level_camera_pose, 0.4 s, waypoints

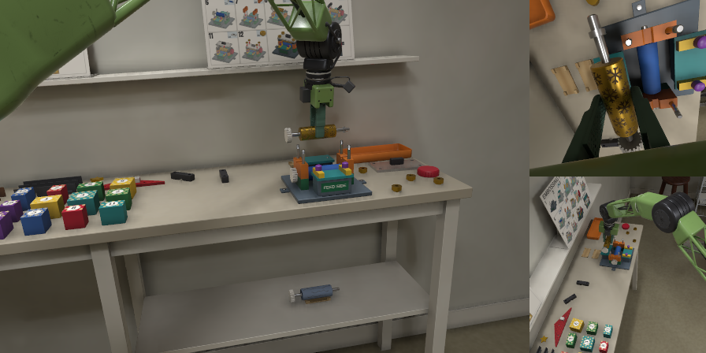R 128 249 1084, -2 99 11, 18 12 -98, 35. Base. Camera 382, -2 32 95, 100 5 0
R532562521498599511518512402035 B500500500

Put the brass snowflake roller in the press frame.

R534570508499600500518500402001
